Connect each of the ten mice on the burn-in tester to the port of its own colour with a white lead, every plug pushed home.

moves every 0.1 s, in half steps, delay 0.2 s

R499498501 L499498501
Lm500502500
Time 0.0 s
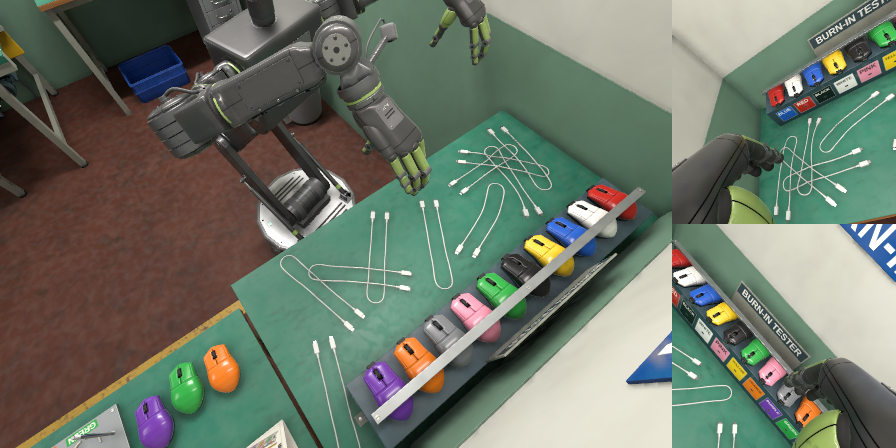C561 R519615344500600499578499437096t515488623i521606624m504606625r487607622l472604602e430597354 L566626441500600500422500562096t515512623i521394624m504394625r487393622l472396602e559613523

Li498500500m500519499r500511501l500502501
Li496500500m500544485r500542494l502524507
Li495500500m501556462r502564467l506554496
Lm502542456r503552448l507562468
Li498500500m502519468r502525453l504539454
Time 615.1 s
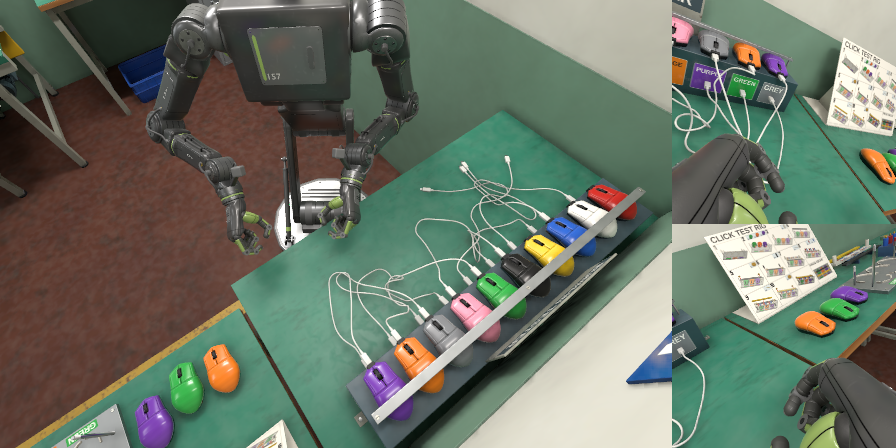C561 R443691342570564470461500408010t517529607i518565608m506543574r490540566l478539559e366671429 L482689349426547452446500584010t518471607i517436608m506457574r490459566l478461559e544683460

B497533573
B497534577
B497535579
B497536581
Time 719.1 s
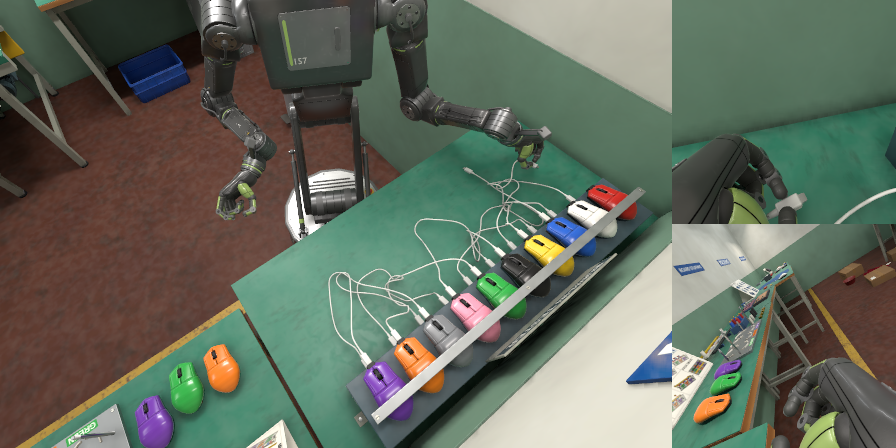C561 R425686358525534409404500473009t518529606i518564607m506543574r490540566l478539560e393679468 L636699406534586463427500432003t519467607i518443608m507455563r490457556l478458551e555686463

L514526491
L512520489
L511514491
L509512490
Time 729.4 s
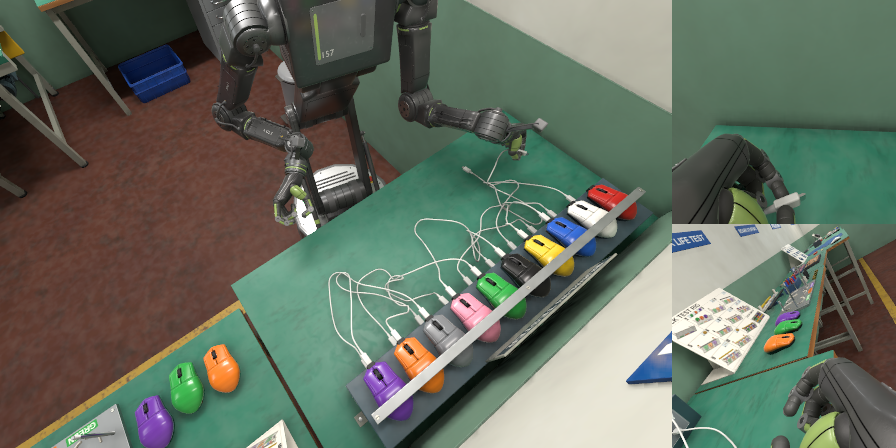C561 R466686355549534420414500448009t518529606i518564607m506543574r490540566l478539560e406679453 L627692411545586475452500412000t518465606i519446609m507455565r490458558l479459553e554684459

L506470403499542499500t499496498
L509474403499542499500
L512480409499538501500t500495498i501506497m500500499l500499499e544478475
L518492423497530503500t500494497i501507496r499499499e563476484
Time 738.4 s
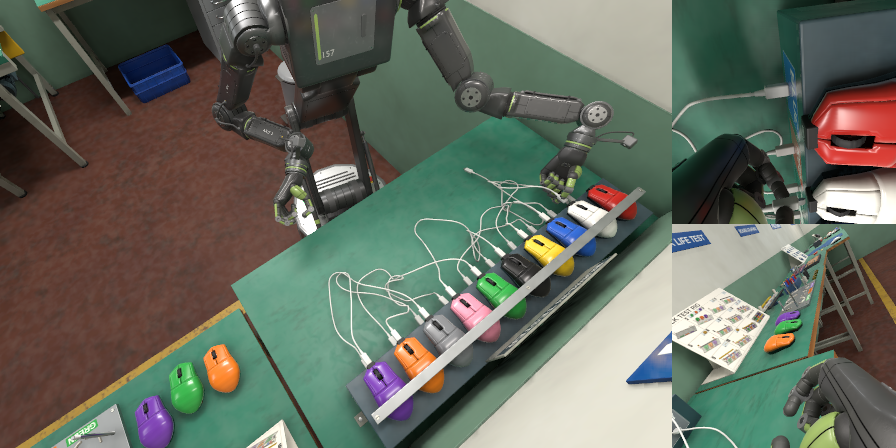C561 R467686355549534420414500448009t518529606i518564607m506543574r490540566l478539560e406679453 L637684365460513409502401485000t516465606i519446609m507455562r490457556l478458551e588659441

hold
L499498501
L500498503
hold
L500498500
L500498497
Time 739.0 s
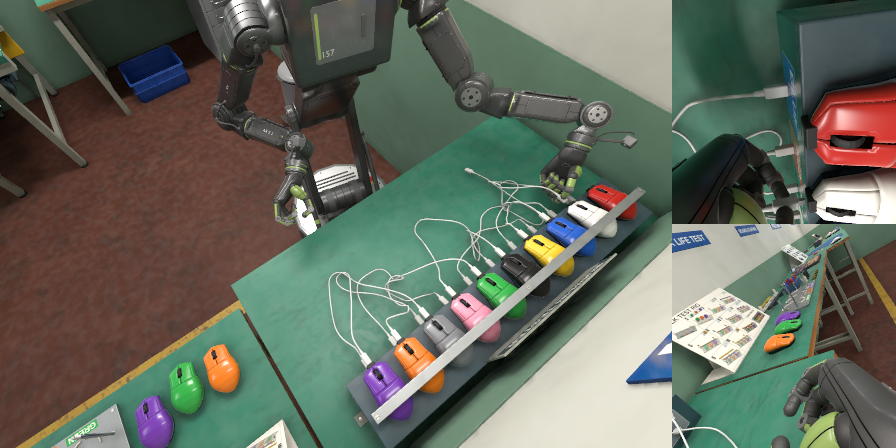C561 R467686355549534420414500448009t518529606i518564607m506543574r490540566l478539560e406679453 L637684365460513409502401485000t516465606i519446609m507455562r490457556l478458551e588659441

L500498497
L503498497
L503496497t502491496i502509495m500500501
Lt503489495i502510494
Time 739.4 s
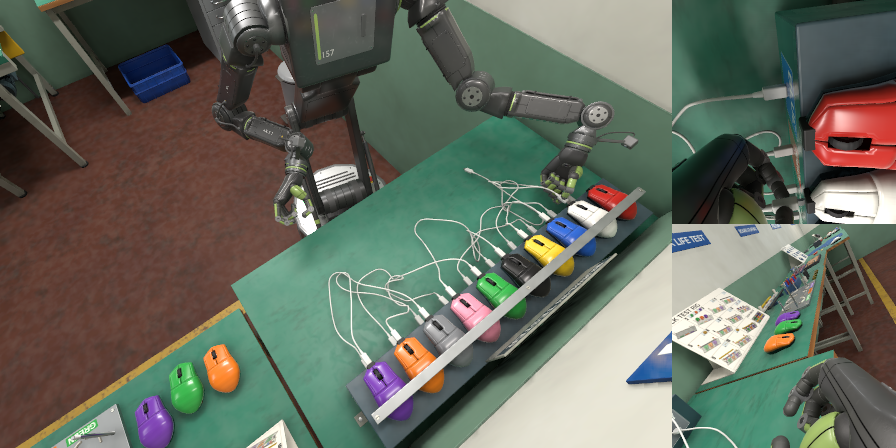C561 R467686355549534420414500448009t518529606i518564607m506543574r490540566l478539560e406679453 L637684365460513409502401485000t516465606i519446609m507455562r490457556l478458551e589659441

L500498497t503488494i502511492
Lt503487493i501513491
Lt504486492i502514490
Lt504485492
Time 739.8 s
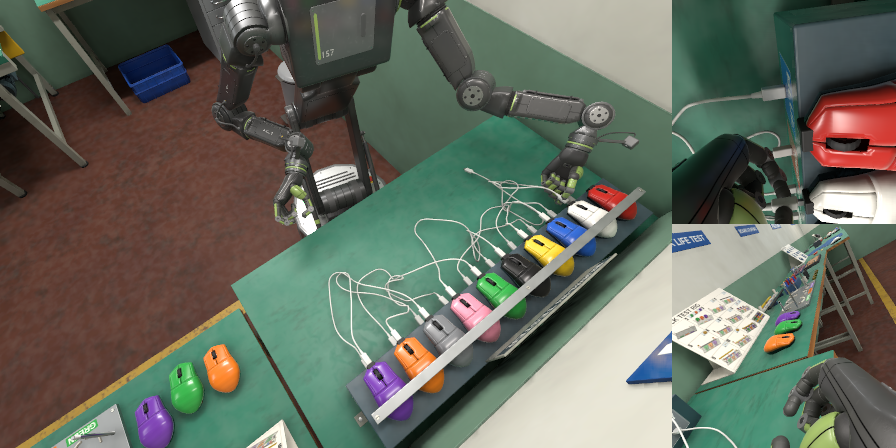C561 R467686355549534420414500448009t518529606i518564607m506543574r490540566l478539560e406679453 L637684365460513409502401485000t516464606i520446609m507455563r490457556l478458551e589658441

Lt505483490i504517488
Lt505479487i504520484
L500496497501500501500t505478487i505520484
L500496494503498503500
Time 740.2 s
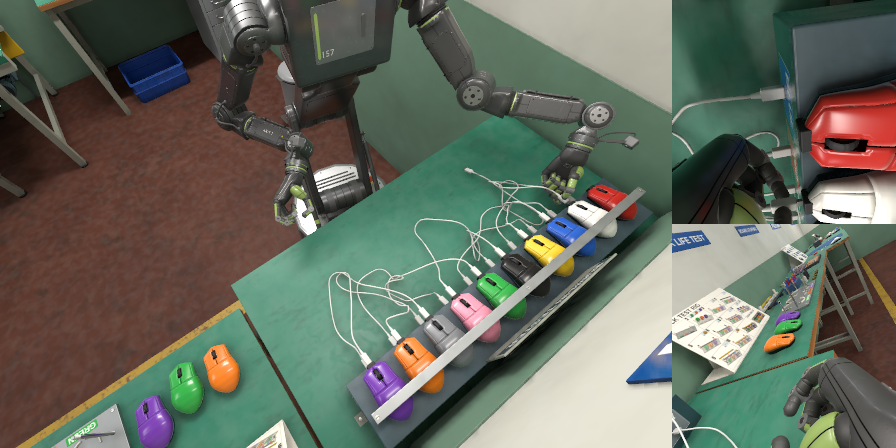C561 R467686355549534420414500448009t518529606i518564607m506543574r490540566l478539560e406679453 L638684365460513409502401485000t515465606i519446609m507455563r490457556l478458551e589658441

L501496493
L502498491501498501500
L504498490503498503500
hold
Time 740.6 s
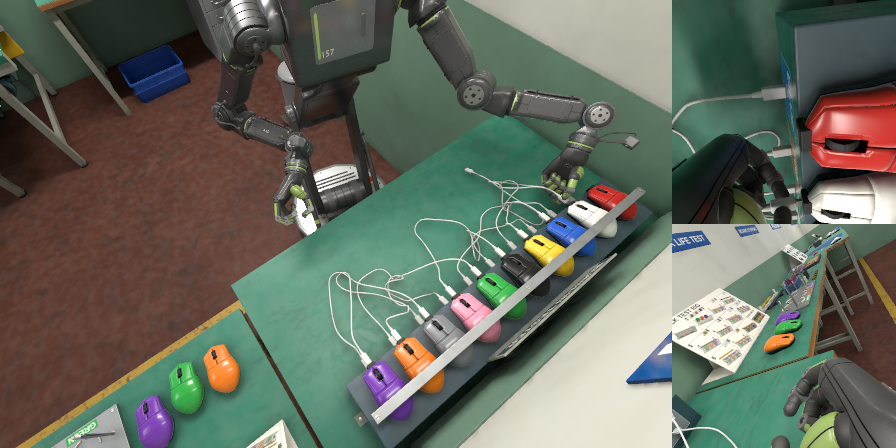C561 R467686355549534420414500448009t518529606i518564607m506543574r490540566l478539560e406679453 L638684365460513409503401484000t515464606i519446609m507455563r490457556l478458551e589658441

hold
hold
hold
L504498498500508500500t507477485i506522482
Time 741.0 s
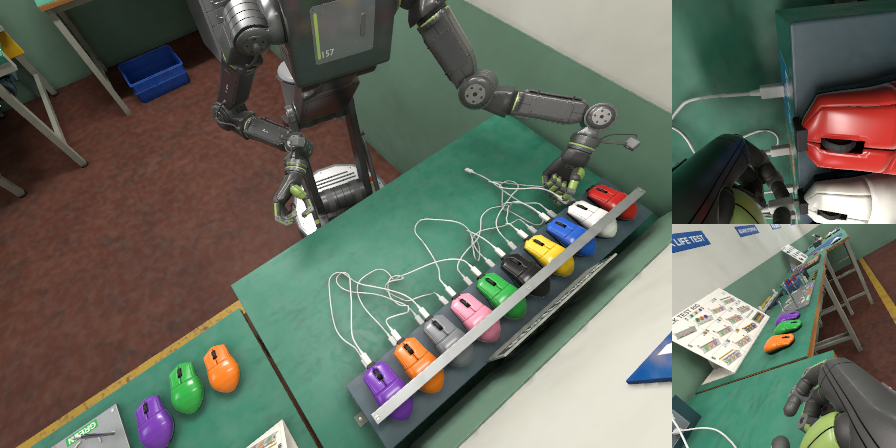C561 R466686355549534420414500448009t518529606i518564607m506543574r490540566l478539560e406679453 L638684364461514409505402483000t514464606i519446609m507455563r490457556l478458551e590656440

L504498498500516500500t507476484i506523481
L507498495503516500500
L505498494503514500500
L507498493501510501500
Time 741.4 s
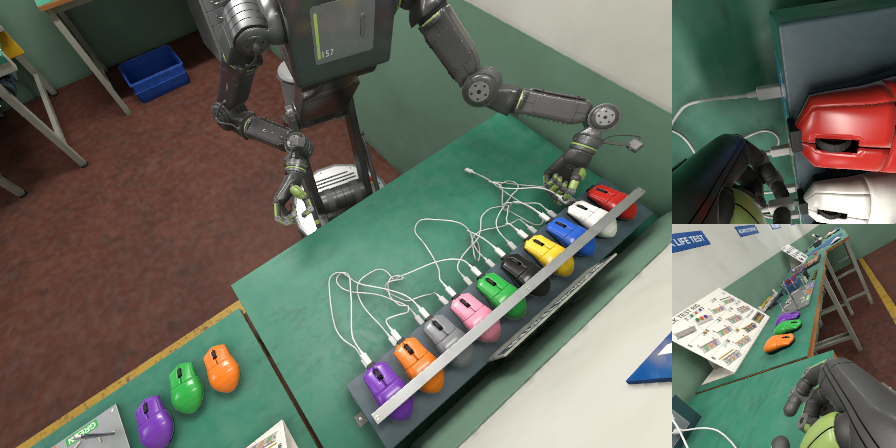C561 R466686355549534420414500448009t518529606i518564607m506543574r490540566l478539560e406679453 L638684364456514411504402483000t514464606i519446609m507455563r490457556l478458551e593654440

L509498490503506503500
L508498488
L507498490503500500500
L505498494
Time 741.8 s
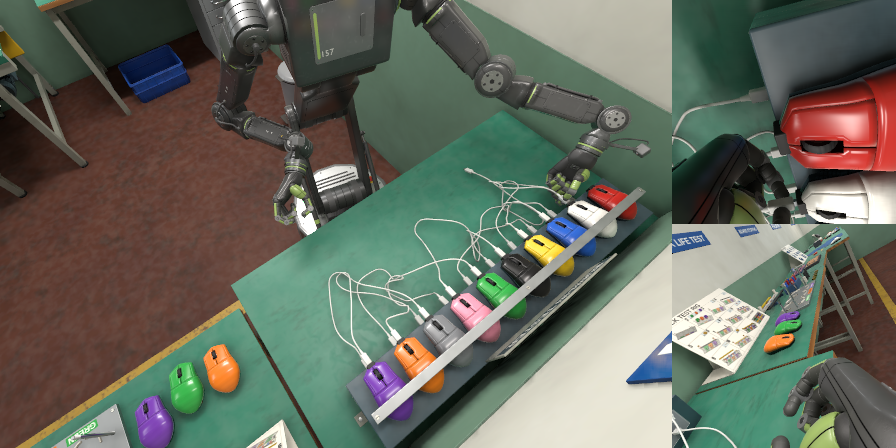C561 R466686355549534420414500448009t518529606i518564607m506543574r490540566l478539560e406679453 L638684364449515416504402481000t513464606i519446609m507455563r490457556l478458551e599646440

L504498496
L503498497499500499500
L500498500497500497500
hold
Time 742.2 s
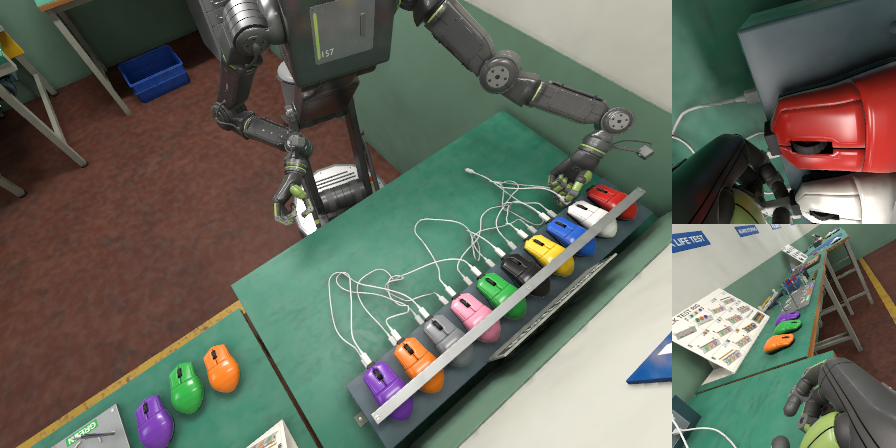C561 R466686355549534420414500448009t518529606i518564607m506543574r490540566l478539560e406679453 L639684363448516416504402479000t513464606i519446609m507455563r490457556l478458551e600643439

L500498500
hold
hold
L499496499
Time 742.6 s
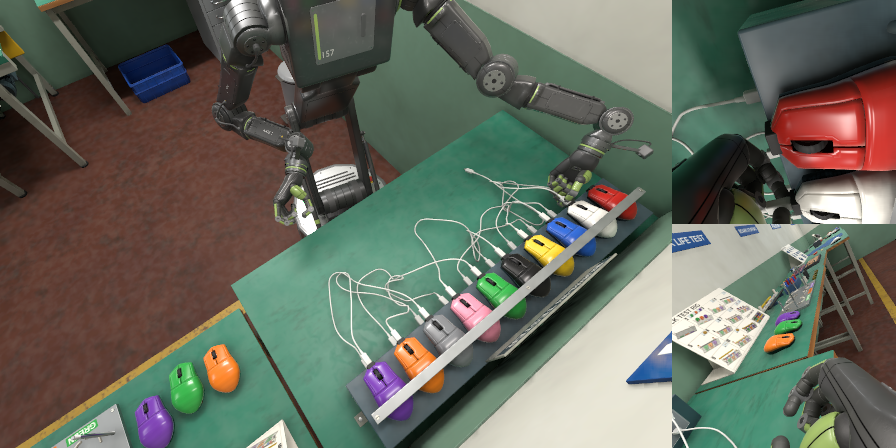C561 R467686355549534420414500448009t518529606i518564607m506543574r490540566l478539560e406679453 L639684363449515416502402481000t513464606i519446609m507455563r490457556l478458551e598646439

L497496500t506481489i504518486
Lt502493497i501507496
Lt500501500i500499500
Lt500504500i500497500
Lt500506500i499495500
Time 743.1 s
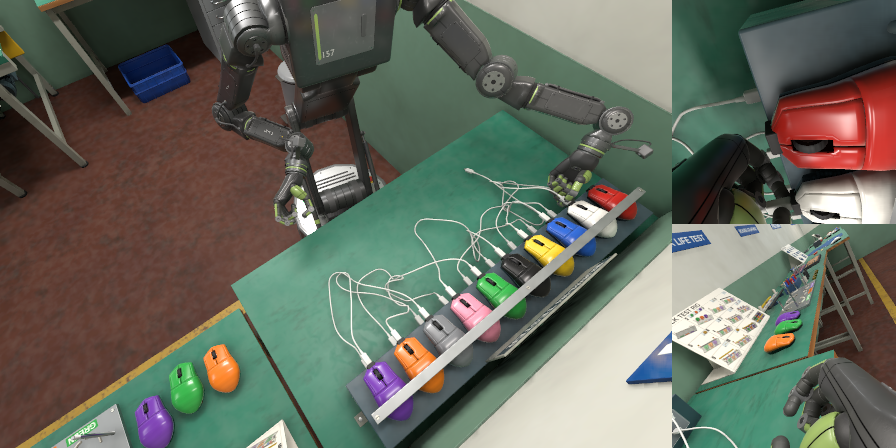C561 R467686355549534420414500448009t518529606i518564607m506543574r490540566l478539560e406679453 L639684363449516416502402481000t513464606i519446610m507455563r490457556l478458551e598646439

L497496500t501513501i498485498m500501505r500502503l500502503
Lt503507501i499488498m500502507r500501503l501503504
Lt503502500i499493499m499502507r500502507l500501504
L497496503499500499500t503498499m499500506r500501504l500501503
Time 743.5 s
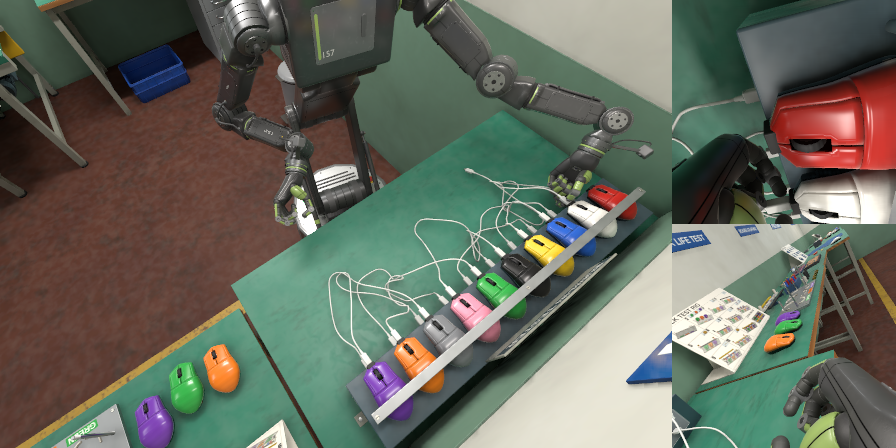C561 R467686355548534420414500448009t518529606i518564607m506543574r490540566l478539560e406679453 L639684363449515416502402481013t514473607i518436609m507455565r490458557l478459552e598646439

L492498509495498488500i500501500m500500504
L485498516493496475500m500500503r500500502l500500502
L481498521499496459500m500500502l501500502
L483496522508496446500r500500502e442574526
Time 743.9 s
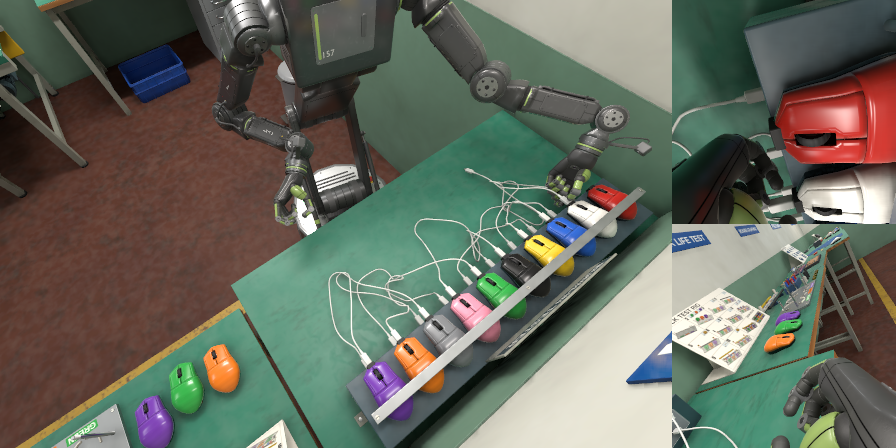C561 R467686355548534420414500448009t518529606i518564607m506543574r490540566l478539560e406679453 L638684364450517415496402483014t517473606i517433608m506457573r490459562l478460556e595650440

L488494513521498441500r500500502l500500502e459550522
L495494503531498442500l500500502e477524511
L497494497537498444500r500500502
L497494500539498444500r500501501
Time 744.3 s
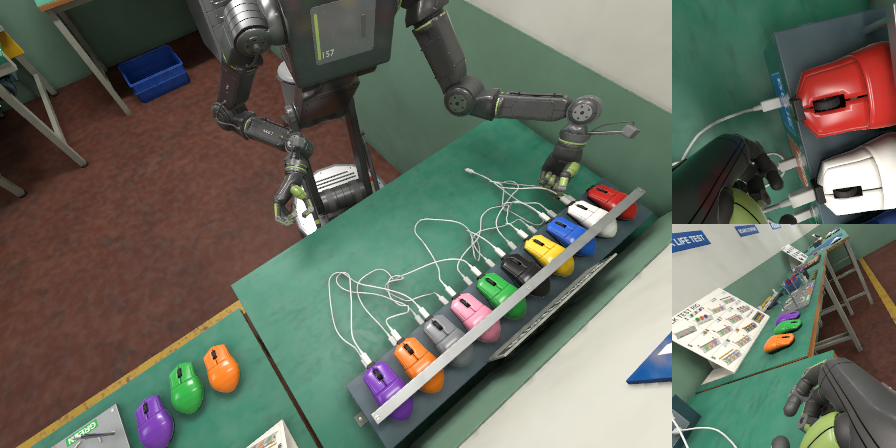C561 R467686355548534420414500448009t518529606i518564607m506543574r490540566l478539560e406679453 L636685367462539416464410475013t517473606i517433608m506457574r490459564l479460558e583665444

L497494500538498443500l501501501
L497496500538498443500
L497496500537498444500
L497496500535498446500
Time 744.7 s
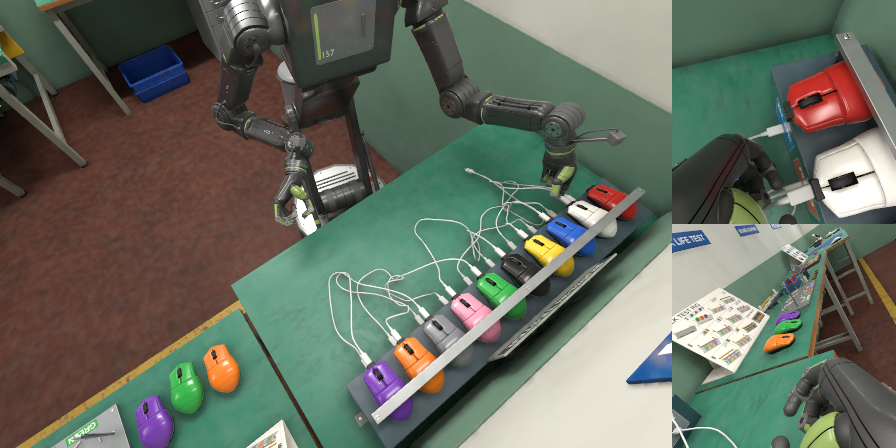C561 R467686355549534420414500448009t518529606i518564607m506543574r490540566l478539560e406679453 L636686368493576435430450450013t517473606i517433608m506457574r490460566l479461560e581667445

L497498500531498453500
L497498500524498465500
L499498501515498481500
hold
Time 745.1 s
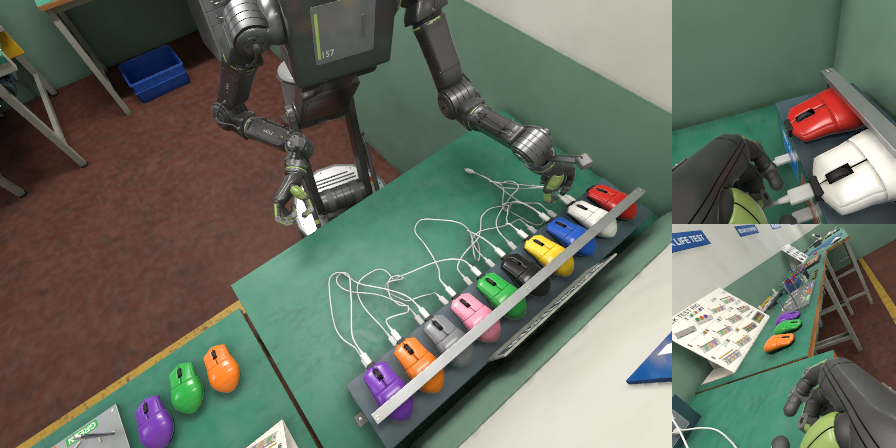C561 R467686355549534420414500448009t518529606i518564607m506543574r490540566l478539560e406679453 L637686368522586454420489441013t517473606i517433608m506457574r490460566l479461560e579667444

L499498501500500500500
hold
hold
hold
hold
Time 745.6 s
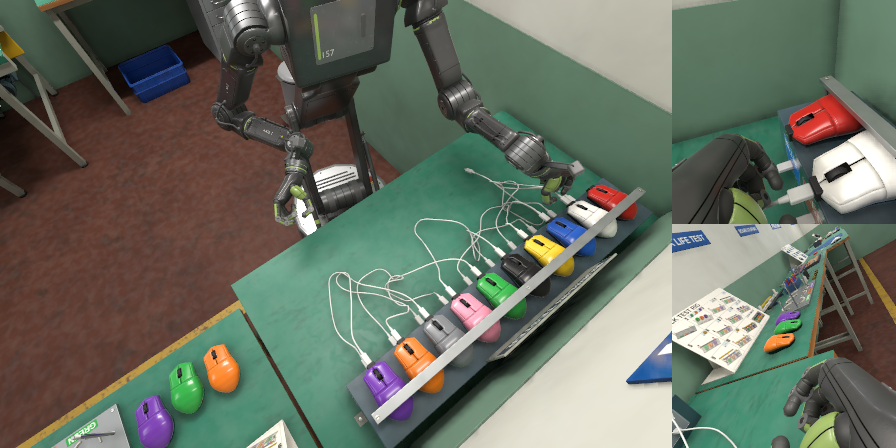C561 R467686355549534420414500448009t518529606i518564607m506543574r490540566l478539560e406679453 L637686368530587460420500440013t517473606i517433608m506457574r490460566l479461560e578667443

L499500504
hold
L500498503
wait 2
L496488504t500499500i500502499
L493478510t501495499i501506498m500500498r500499498l500499498e509502508
L483470525t500497499i500503499m500499500r500499500l500500499
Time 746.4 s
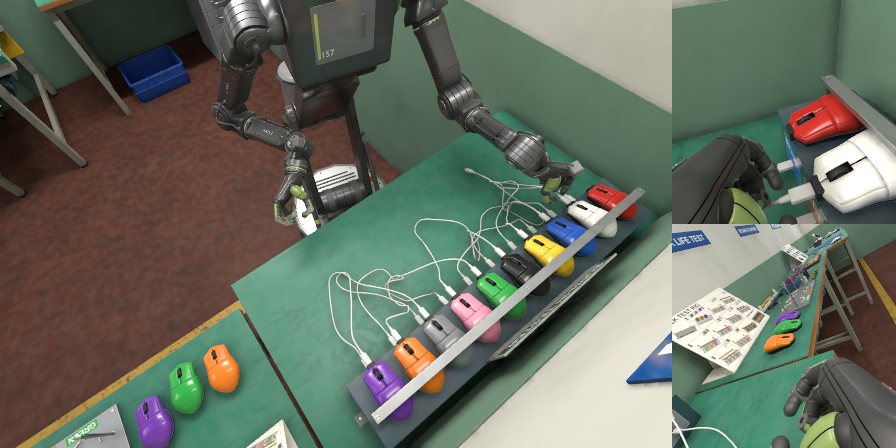C561 R467686355549534420414500448009t518529606i518564607m506543574r490540566l478539560e406679453 L637687369530587460420500440013t517473606i517433608m506457574r490460566l479461560e578667443

L471466541500502500500t501490497i502509497m500500498r500499498l500500498
L462466554500508500500t500499500i500502500m500500501r500500501l500500501
L455474562500516500500t500502501i500498501m500500501l500500501
L454488558500534500500i499495502
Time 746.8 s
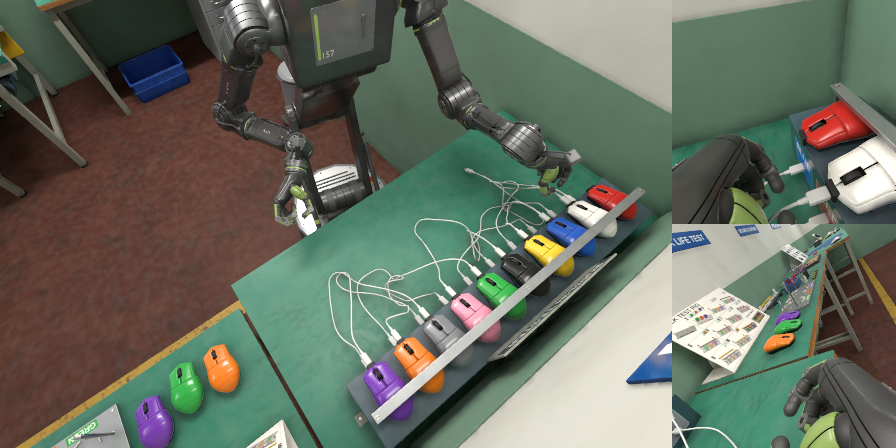C561 R467686355549534420414500448009t518529606i518564607m506543574r490540566l478539560e406680453 L633681374529587460419500441007t518468605i518438606m506456573r490459565l479461559e579670447

L457500548500552500500e514530598
L464508535500560500500e520518601
L468510527499562501500e521510597
L467512524500564503500
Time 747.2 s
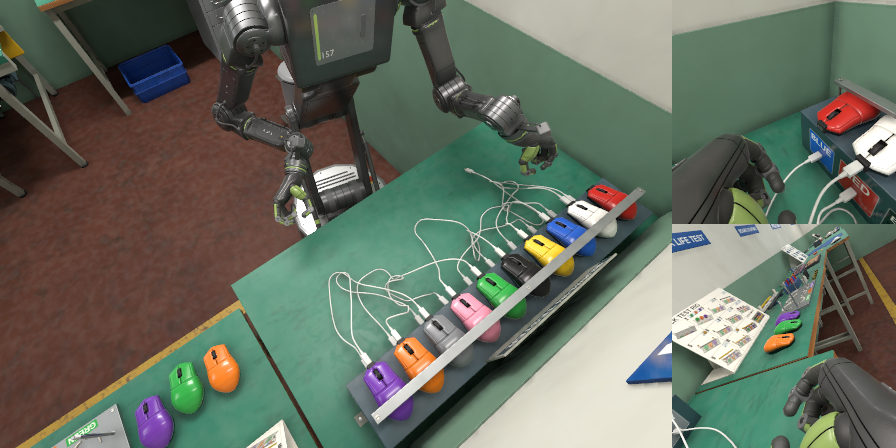C561 R466686355549534420414500448009t518529606i518564607m506543574r490540566l478539560e406679453 L623678385519587454407500463009t518470606i518436607m506456574r490459566l479461559e580677464

L470512524501562501500
L472510523500562500500
L470512521499562501500
L470512521499562501500
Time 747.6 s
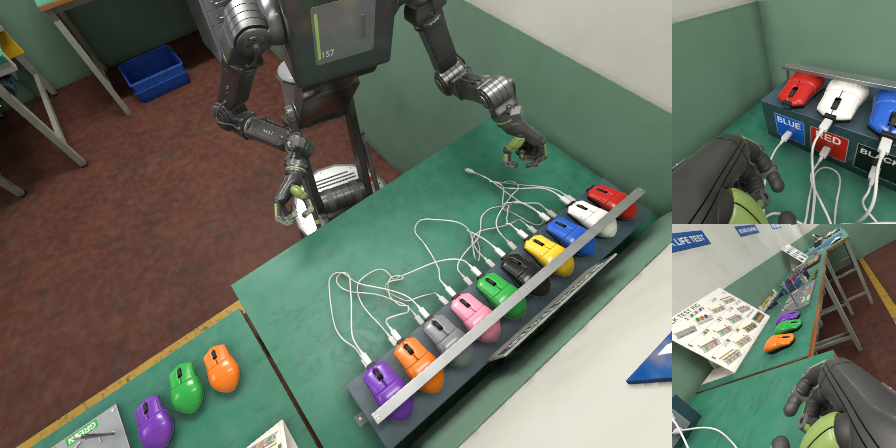C561 R467686355549534420414500448009t518529606i518564607m506543574r490540566l478539560e406679453 L615681390495587451400500509009t518470606i518436607m506456574r490459566l479461560e585678484

L470510521499560501500
L474508517499550501500
L482506511499536501500
L490504505500520500500
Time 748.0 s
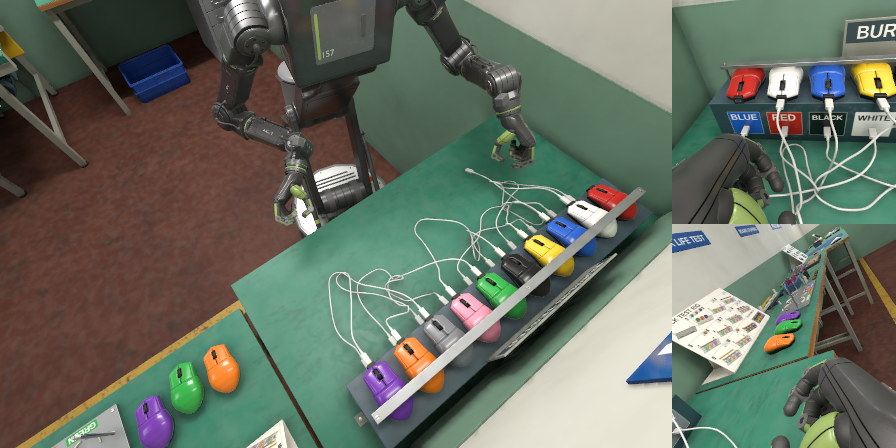C561 R467686355549534420414500448009t518529606i518564607m506543574r490540566l478539560e406679453 L608684395473587458416500554009t518470606i518436607m506456574r490459566l479461560e591671501

hold
L497498500
hold
B500499500
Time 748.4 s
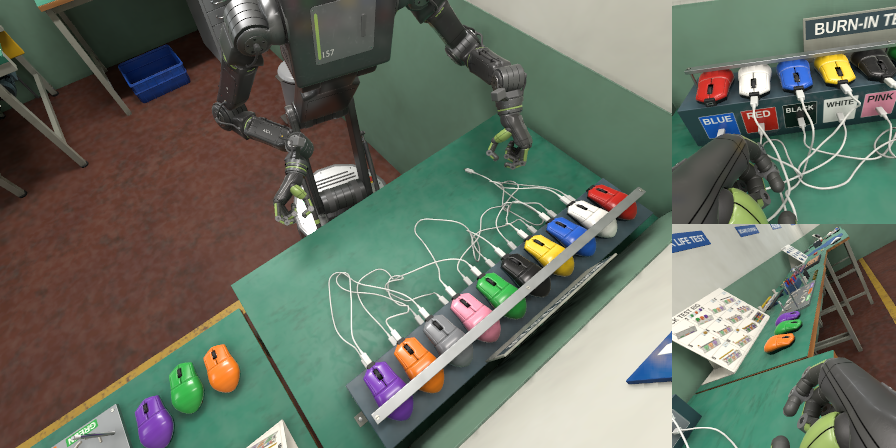C561 R467686355549534420414500448009t518529606i518564607m506543574r490540566l478539560e406679453 L605685397466587463426500568009t518470606i518436607m506456574r490459566l479461560e594668505

B503491499
B506478498
L494498495 B508469498
B508471498
L496498496500500500500 B505482498
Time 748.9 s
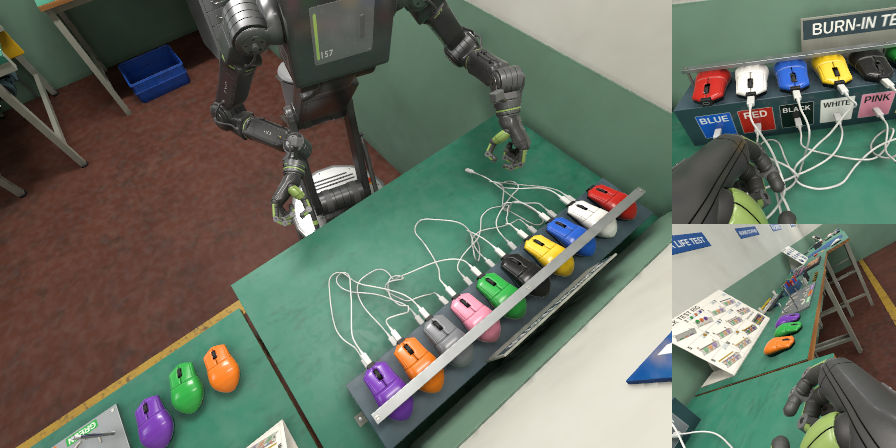C561 R464685354548534419414499449009t518529606i518564607m506543574r490540566l478539560e402679450 L603685395466586463426500568009t518470606i518436607m506456574r490459566l479461560e591668502

hold
hold
hold
hold
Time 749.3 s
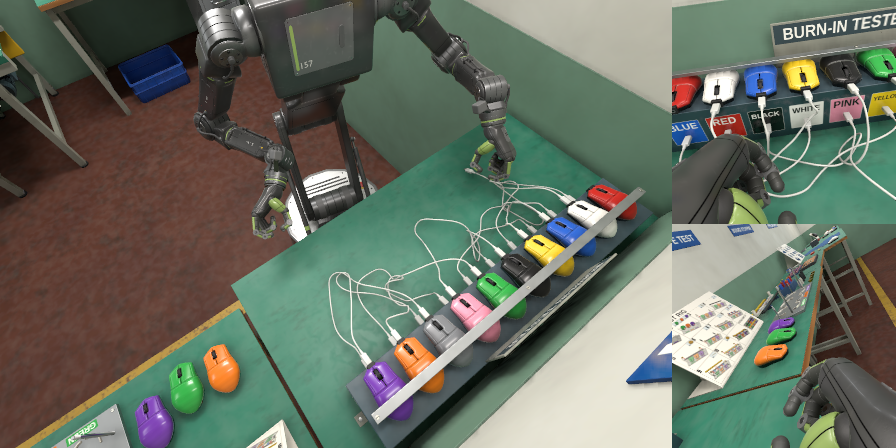C561 R453687346548534419414501449009t518529606i518564607m506543574r490540566l478539560e395679445 L592685387466587464427500568009t518470606i518436607m506456574r490459566l479461560e583668496

hold
hold
L496496499
hold
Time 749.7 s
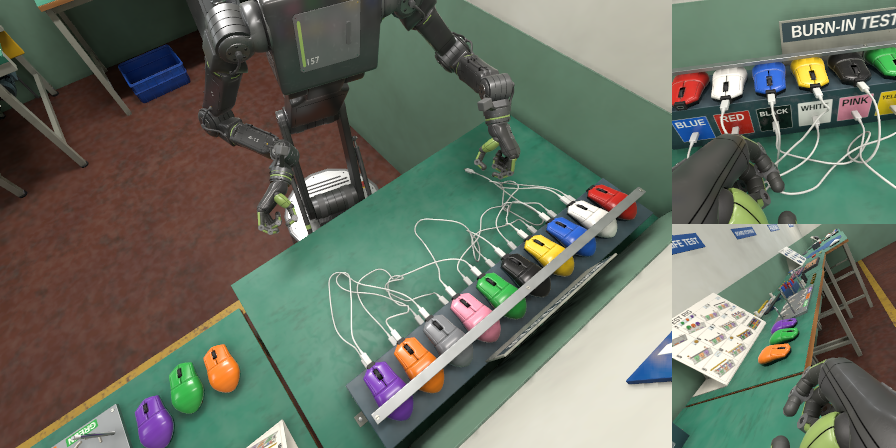C561 R456686348548534419414500449009t518529606i518564607m506543574r490540566l478539560e395679446 L595685389466586463427500568009t518470606i518436607m506456574r490459566l479461560e584668497

hold
L503502508500514500500
L505506515500530500500
L508510524500544500500
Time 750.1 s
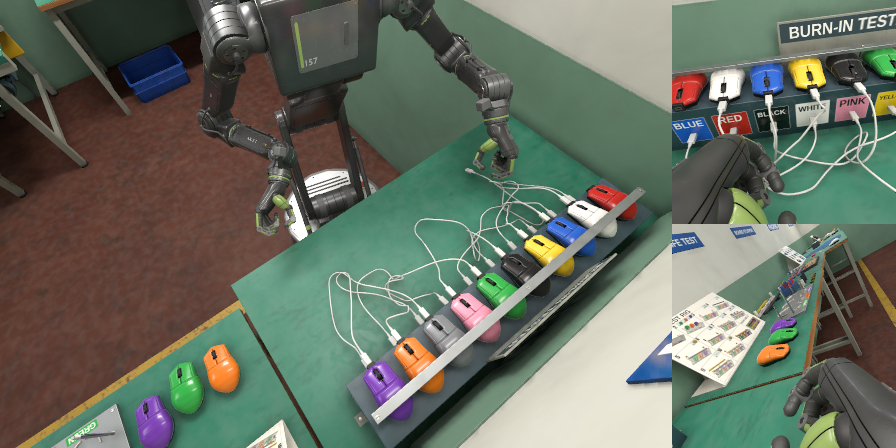C561 R455686348548534419414500449009t518529606i518564607m506543574r490540566l478539560e395679446 L594685389466586463427500568009t518470606i518436607m506456574r490459566l479461560e584668497

L512512529500556500500e539450519
L513512530500560500500e534458504
L512512529500560500500e526472489
L509510529500560500500e521484476
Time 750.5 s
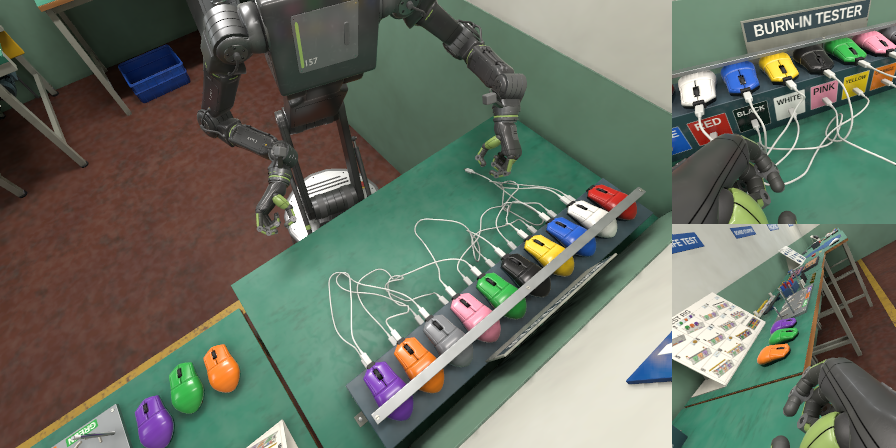C561 R455686348548534419414500449009t518529606i518564607m506543574r490540566l478539560e395679446 L596688394456587476452500588009t518470606i518436607m506456574r490459566l479461560e591659502

L509510529500562500500e518492465
L506512529500562500500
L506512529500562500500
L507516531500562500500
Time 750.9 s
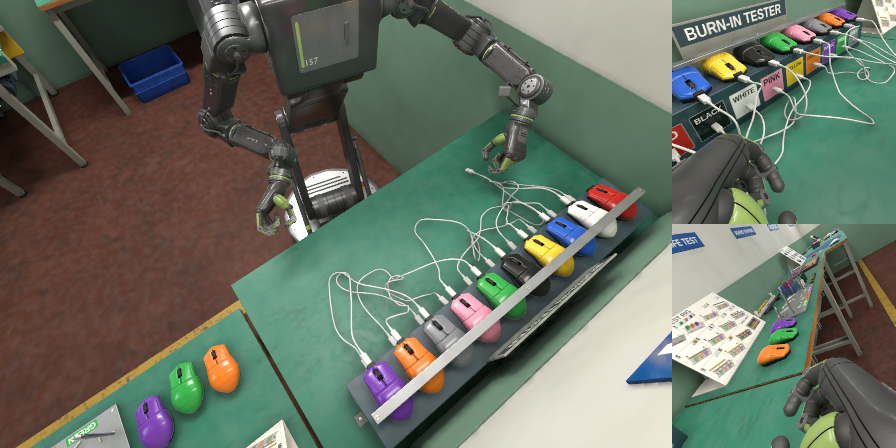C561 R455686348548534419414500449009t518529606i518564607m506543574r490540566l478539560e395679446 L598690402450587498496500600009t518470606i518436607m506456574r490459566l479461560e596654497

L506524529500560500500
L504538522500546500500
L502550515501530499500
L498546509501516499500
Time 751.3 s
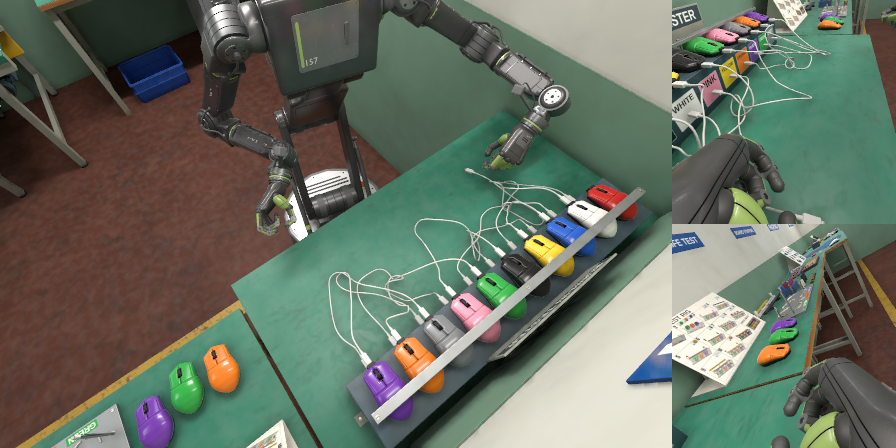C561 R456686348548534419414500449009t518529606i518564607m506543574r490540566l478539560e395679446 L600695409454587520541501591009t518470606i518436607m506456574r490459566l479461560e599654486

L497534503
L499518501
hold
hold
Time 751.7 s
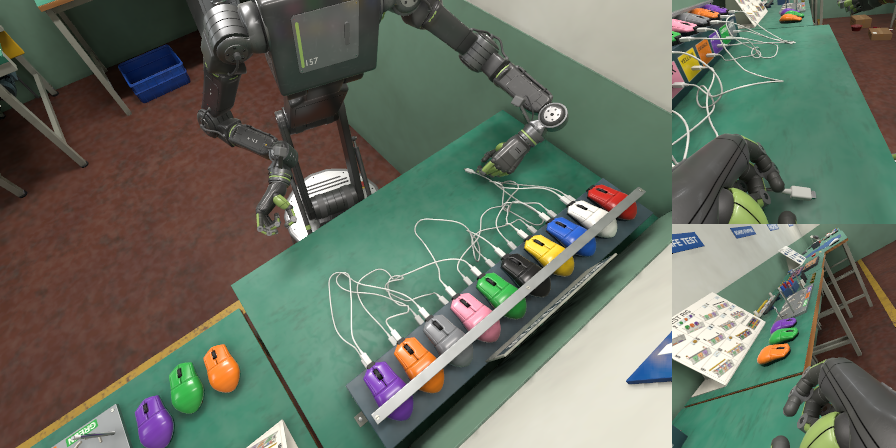C561 R456686348548534419414500449009t518529606i518564607m506543574r490540566l478539560e395679446 L601704412458586527554500584009t518470606i518436607m506456574r490459566l479461560e598656480

hold
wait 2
L497496497
hold
hold
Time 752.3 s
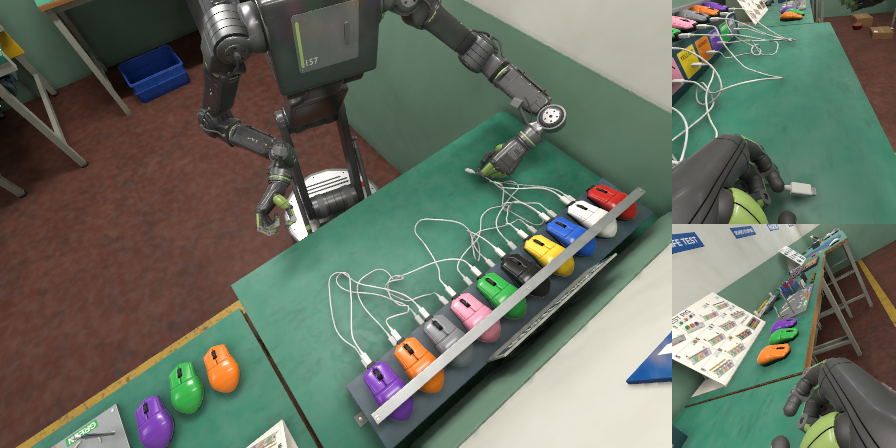C561 R455686348548534419414500449009t518529606i518564607m506543574r490540566l478539560e395679446 L601705412458587527554500584009t518470606i518436607m506456574r490459566l479461560e598657480

hold
Le494510497
Le481526491
Le469536483
Le466538478
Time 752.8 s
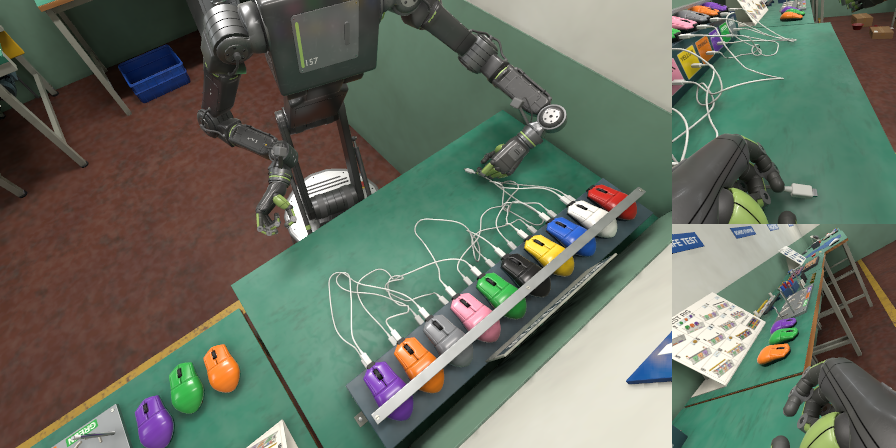C561 R455686348548534419414500449009t518529606i518564607m506543574r490540566l478539560e395679446 L601705411458587527554500584009t518470606i518436607m506456574r490459566l479461560e597658480

Le465536474
Le466534469
Le466530466
Le465526464
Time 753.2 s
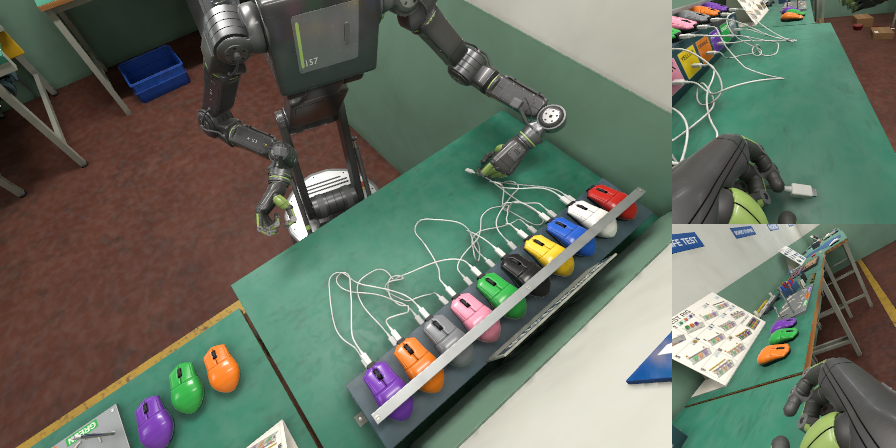C561 R455686348548534419414500449009t518529606i518564607m506543574r490540566l478539560e395679446 L601705411458587526554500584009t518470606i518436607m506456574r490459566l479461560e590666475

L497498500e473518470
Le488508484
hold
hold
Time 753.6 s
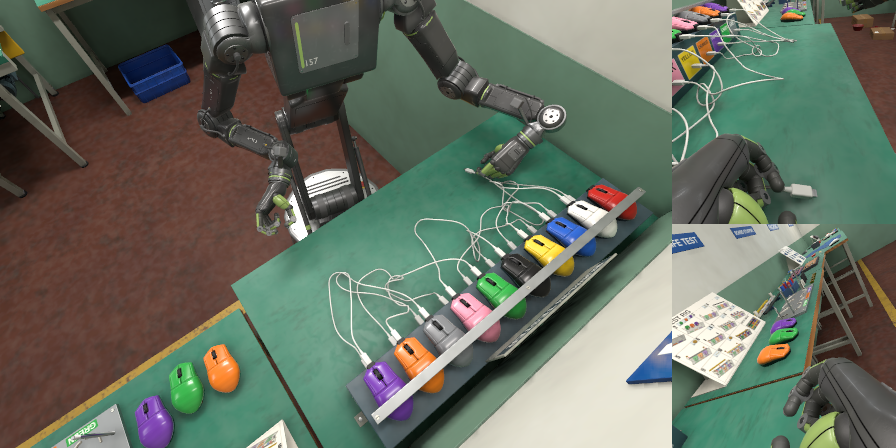C561 R455686348548534419414500449009t518529606i518564607m506543574r490540566l478539560e395679446 L601705411458587526553500585009t518470606i518436607m506456574r490459566l479461560e583671468

L497498500500502500500t500502500i500498500
L489502498500514500500e508492497
L481506494500526500500e517486493
L480508493500530500500e521482489
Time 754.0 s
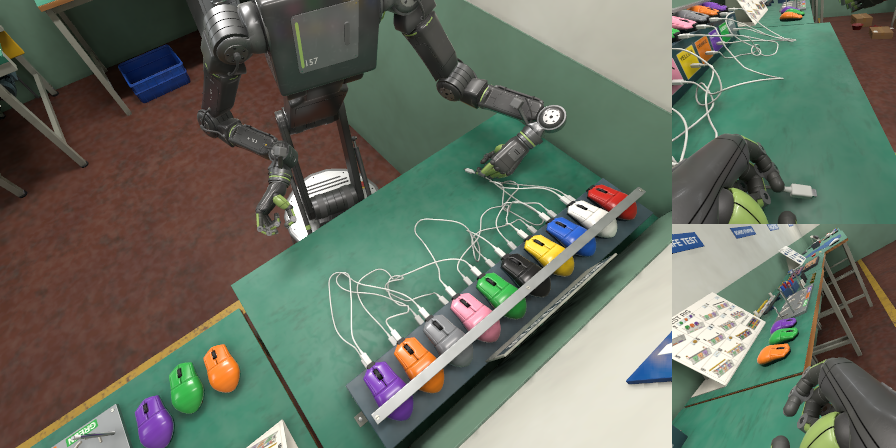C561 R455686348548534419414500449009t518529606i518564607m506543574r490540566l478539560e395679446 L601705411458587527554500584010t518471606i518435607m506456574r490459566l479461560e583671467

L478508494500530500500e518482486
L480512495500530500500e513482485
L481514497500528500500e512486484
L486518498500518500500e509490490
